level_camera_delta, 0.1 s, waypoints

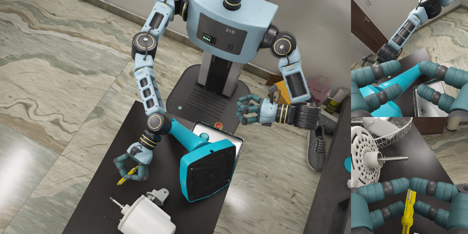R -118 1086 338, -52 45 -73, -81 0 58, 0, tips 19 -7 108, 19 7 108, -19 12 109, -19 -13 109. L 239 921 535, -92 26 30, 39 51 76, 20, tips 19 18 109, 19 -18 109, -19 -18 109, -19 18 109. Camera 1157, 4 88 47, 100 -5 0

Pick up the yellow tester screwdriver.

R500498500500500500500t500501499i500498499m500497498r500503498 L501500499500500500501t500500500i500500500m500500500r500500500
